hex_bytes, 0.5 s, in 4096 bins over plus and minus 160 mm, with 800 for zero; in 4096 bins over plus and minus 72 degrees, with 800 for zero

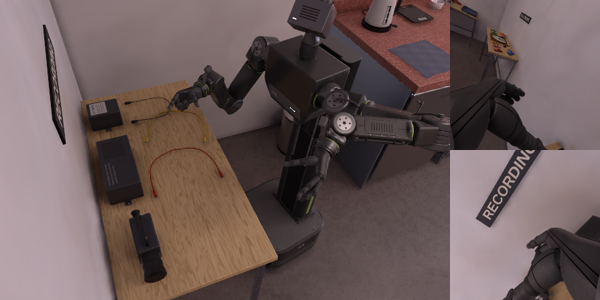R -122 813 966, -1 -8 -100, -99 12 0, 60, tips 13 -11 103, 13 88 104, 5 37 63, -9 33 58, -18 32 52. L 205 744 594, -90 38 -22, -29 -16 94, 81, tips 13 10 103, 18 -89 104, 3 -89 105, -11 -90 102, -24 -88 86. Base. Camera 1168, 2 73 68, 100 -3 0

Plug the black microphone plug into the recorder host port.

8349B58BE75D6D74CA9E28028A27B38016EE755800800800800800800800800800800800800800800800000800800800800800800800800800800800800800800800800800800
